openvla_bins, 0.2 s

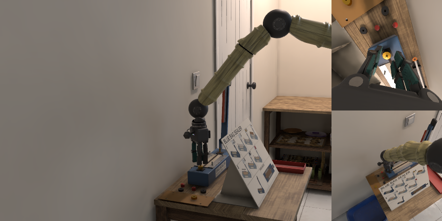R 154 218 1826, 5 98 19, -37 -16 91, 34. Base. Camera 691, -3 -98 -19

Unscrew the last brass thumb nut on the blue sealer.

129 130 130 128 132 131 78 128 128 128
